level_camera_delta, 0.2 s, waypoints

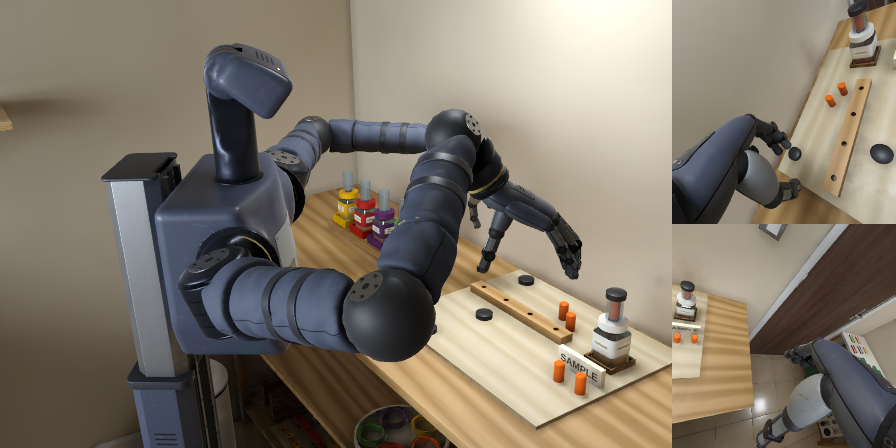R 244 468 933, 0 100 0, 100 0 -9, 96, tips 15 -12 123, 21 106 124, 4 106 125, -13 107 122, -28 104 102. L 321 673 1561, -1 100 0, -98 -1 17, 41, tips 15 -19 124, 24 -75 126, 6 -74 125, -10 -41 66, -21 -39 60. Base. Camera 857, -2 39 92, 100 5 0

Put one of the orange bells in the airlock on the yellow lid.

R500500500500500500500 L541510457500493499499t500500500i500500500m500500500r500500500l500500500 B500500500
